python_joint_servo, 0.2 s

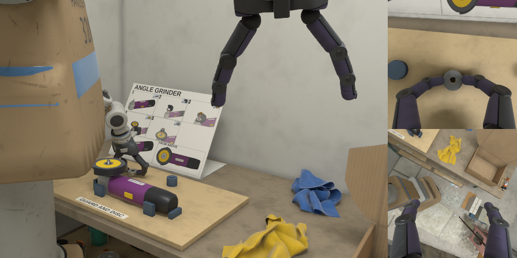R joints 114 42 -74 143 -84 17 -135, 307 -177 1235, 27 24 -93, 87 -48 13, 126, tips 0 -74 146, 0 74 147. L joints 2 37 23 47 -31 -37 137, 301 672 805, 28 27 -92, 69 -72 0, 29, tips 0 24 129, 0 -22 130. Torso joints 666. Base. Camera 53 -583 1316, 33 91 -27, 94 -33 4
right.servo_j([1.990, 0.728, -1.296, 2.500, -1.460, 0.296, -2.353])
right.gripper.move(0.126)
right.move_thumb(0.000, -0.074, 0.146)
right.move_index(0.000, 0.074, 0.147)
left.servo_j([0.038, 0.641, 0.395, 0.829, -0.534, -0.642, 2.384])
left.gripper.move(0.029)
left.move_thumb(0.000, 0.024, 0.129)
left.move_index(0.000, -0.022, 0.130)
torso.move(0.666)
base.move(0.000, 0.000, 0.000)

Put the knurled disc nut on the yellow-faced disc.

right.servo_j([1.990, 0.729, -1.295, 2.502, -1.460, 0.296, -2.352])
left.servo_j([-0.051, 0.643, 0.473, 1.004, -0.643, -0.720, 2.452])
left.gripper.move(0.014)
left.move_thumb(0.000, 0.008, 0.121)
left.move_index(0.000, 0.002, 0.117)
